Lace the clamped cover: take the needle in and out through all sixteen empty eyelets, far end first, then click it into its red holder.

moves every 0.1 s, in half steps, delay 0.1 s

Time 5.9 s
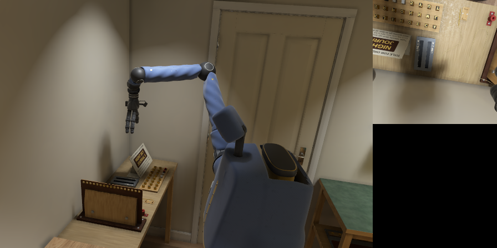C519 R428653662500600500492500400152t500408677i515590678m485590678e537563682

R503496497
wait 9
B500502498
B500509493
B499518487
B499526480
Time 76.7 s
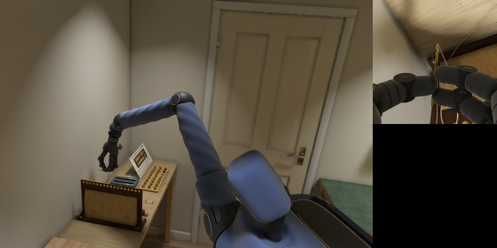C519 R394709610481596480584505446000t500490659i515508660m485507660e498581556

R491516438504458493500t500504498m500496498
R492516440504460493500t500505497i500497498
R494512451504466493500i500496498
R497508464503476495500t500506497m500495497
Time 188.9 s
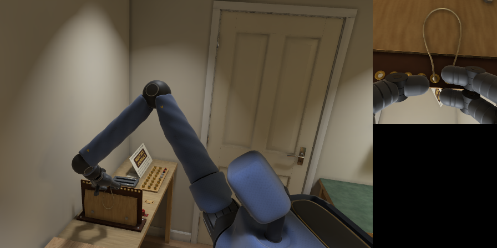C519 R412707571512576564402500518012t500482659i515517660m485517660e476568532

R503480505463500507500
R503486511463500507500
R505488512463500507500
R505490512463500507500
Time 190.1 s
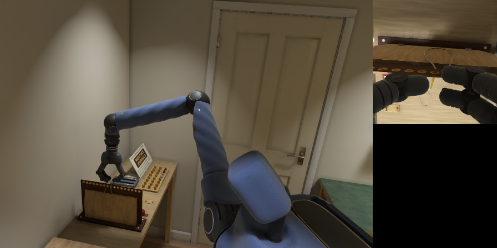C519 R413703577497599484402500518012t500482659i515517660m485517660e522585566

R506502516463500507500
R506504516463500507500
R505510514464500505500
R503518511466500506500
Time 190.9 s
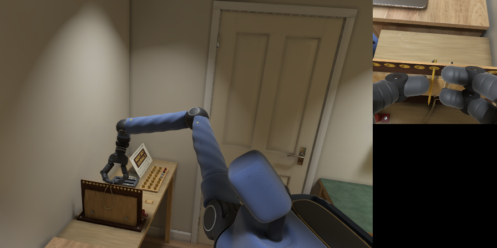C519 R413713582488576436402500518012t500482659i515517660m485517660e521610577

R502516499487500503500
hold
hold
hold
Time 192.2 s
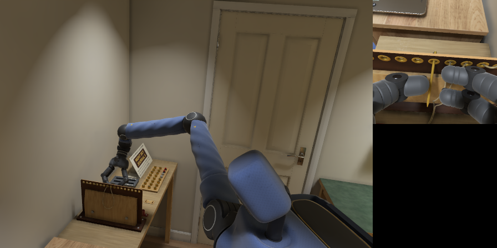C519 R413716581487572432402500518010t500483659i515516660m485516660e521614579

Rt500505500i500495500m500495500
R503498495500500500500t500504500i500495500m500495500
Rt500503500i500495500m500495500
Rt500504500m500495500
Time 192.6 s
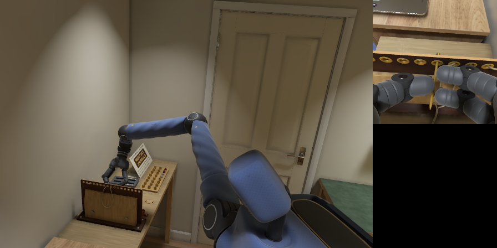C519 R414716580487572432402500518000t500489659i515509660m485509660e521614579

Rt500499500i500501501m500495500
Rt500500499i500499500m500499499
Rt500503498i500497499m500497498
Rt500504498
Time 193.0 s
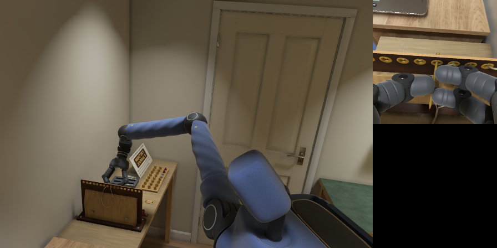C519 R414716581487572432402500518000t500489659i515509660m485507660e521614579

R503496497504500499500
R505496497511500499500
R505498503513500497500
R507504512515500498500
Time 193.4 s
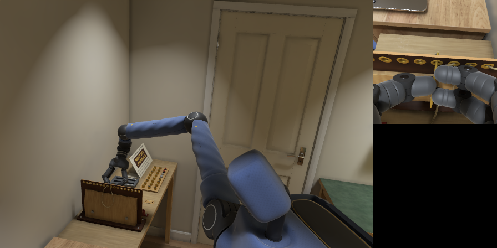C519 R414716581488576436402500518000t500490659i515509660m485507660e522612578

R508512525512500501500
R511512538510498502500
R516494553516494510500
R519470566525490516500
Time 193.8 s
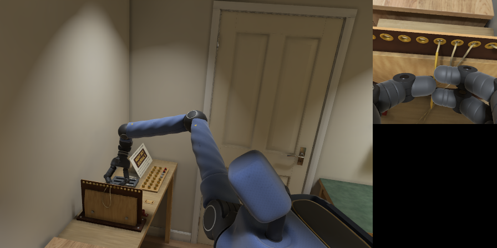C519 R416719590487581443401496516000t500490659i515508660m485507660e522609577

R526448577533486523500e536448486
R527442583538482528500e543444484
R525452580538472528500
R521470580539462526500
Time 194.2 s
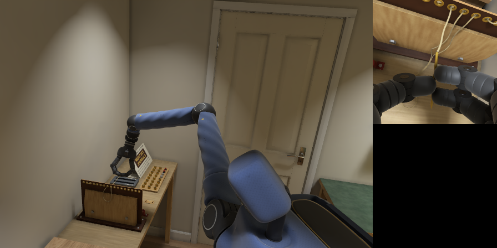C519 R421709608478590462403475497000t500490659i515508660m485507660e532596574

R518484577537456524500
R518488577537452524500
R520488575539450524500
R523486574539448524500
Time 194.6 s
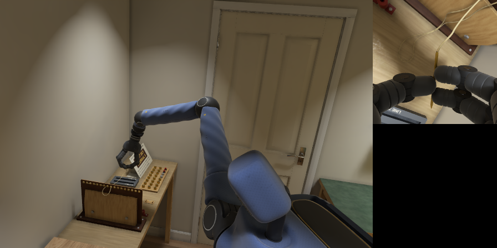C519 R423707623473593477415465461000t500490659i515508660m485507660e534590571

R523486572537448524500
R520488575539448524500
R519490571537450524500
R518492560535448523500
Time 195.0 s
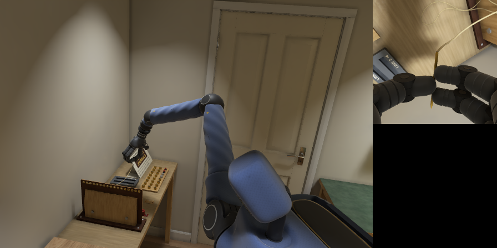C519 R427705640463592490444469424000t500490659i515508660m485507660e538586569

R512494528531444518500
R505498489526442511500
R497502454522438503500e468482488
R492504432518436500500e453476482
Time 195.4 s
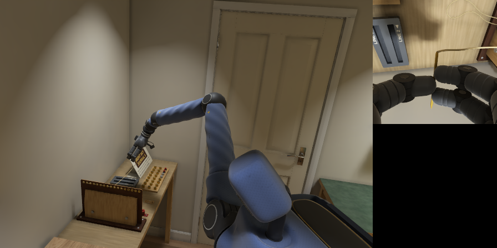C519 R428705642458590490491485402000t500490659i515508660m485507660e538582566

R490506425517436498500
R492504426515436498500
R492504426515436498500
R490504425515434498500
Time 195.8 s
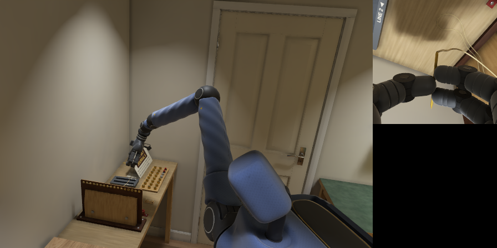C519 R426706626466592483538497408000t500490659i515508660m485507660e528573559

R490504423515436498500
R490504423515436498500
R491508428511442497500
R491510430510446494500
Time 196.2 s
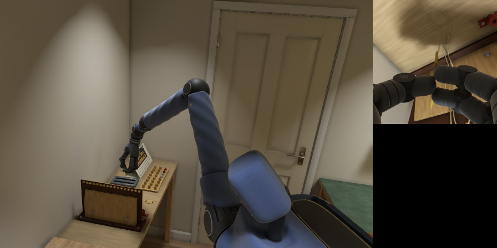C519 R424708610477595480576505435000t500490659i515508660m485507660e514565549

R492514434508450494500
R489516435506456493500
R491518438504458493500
R492516442504460493500e421502462
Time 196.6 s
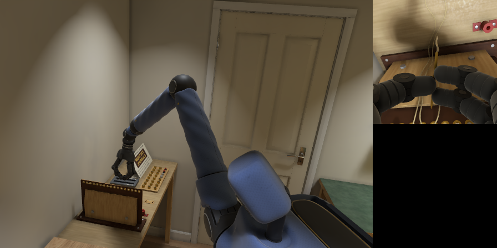C519 R422712597488597479592504462000t500490659i515508660m485507660e502561542

R495512453503470495500
R496506468501480496500
R500500484500490498500
hold
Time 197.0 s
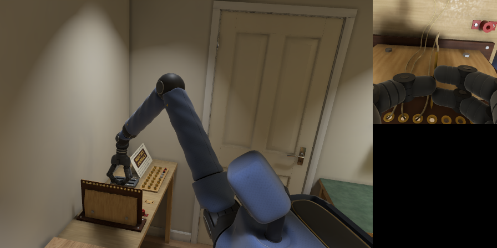C519 R421715589496598480598500482000t500490659i515508660m485507660e490559533

R502496499
hold
hold
hold
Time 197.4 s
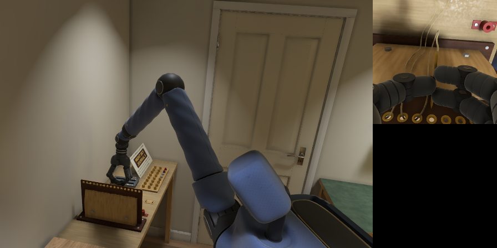C519 R421715589496598480598500482000t500490659i515508660m485507660e489559533

R502494499
R502492500
hold
hold
hold
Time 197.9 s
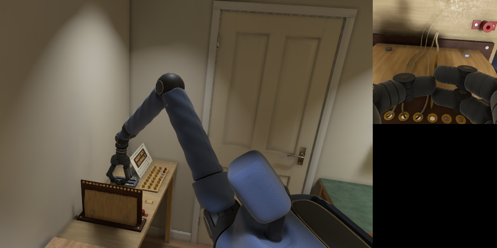C519 R420715589496598480598500482000t500490659i515508660m485507660e489559533

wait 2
R505494489
R503490480
R502490476496500501500
R500494475489500501500
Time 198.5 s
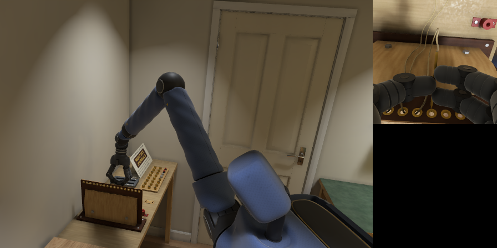C519 R421714586496598479598500482000t500490659i515508660m485507660e490558532

R500500482479500503500
R501502488469500507500
R502506492463500507500
R502506492461500507500t500503498
